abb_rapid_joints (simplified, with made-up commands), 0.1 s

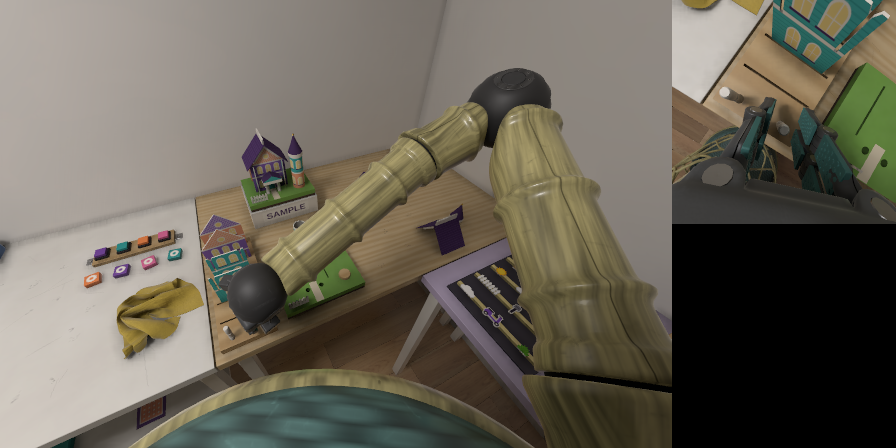R joints 107 5 74 136 68 66 91, 379 203 65, 26 28 -93, 74 -68 0, 32. Torso joints 589. Base. Head 5 45. Camera 132 6 620, 71 6 -70, 8 -100 0
MoveAbsJ [107.4,4.7,73.7,136.5,67.5,65.9,91.3], v10, fine, tool0;
g_MoveTo 32.0;
Set_torso [588.6];
Set_base [0.0,0.0,0.0];
Set_head [4.7,44.8];

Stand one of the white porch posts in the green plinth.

MoveAbsJ [107.1,4.5,73.3,136.2,66.8,65.8,91.4], v40, fine, tool0;
